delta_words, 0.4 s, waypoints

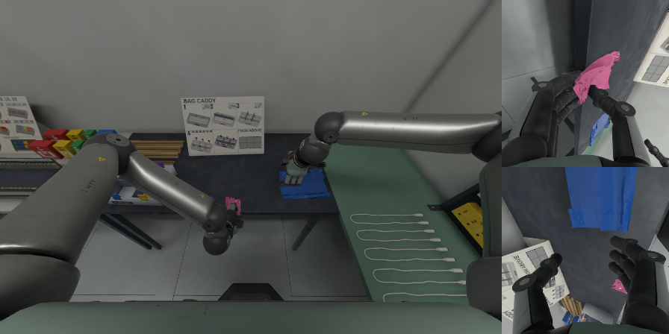R 150 526 435, -10 90 42, 0 42 -91, 75, tips 0 -47 145, 23 45 147, 0 46 147, -23 45 147. L -65 660 318, 14 70 70, 0 -70 71, 3, tips 0 11 145, 23 -12 147, 0 -9 147, -23 -10 146. Base. Head 0 49. Camera 1430, 0 75 66, 100 0 0

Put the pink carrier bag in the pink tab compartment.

R right 0 open 1t500500500i500500500m500500500r500500500 L right 1 up 16 away 1 tipnear 3 close 3t500497499i500505498m500506498r500500500 B500500500
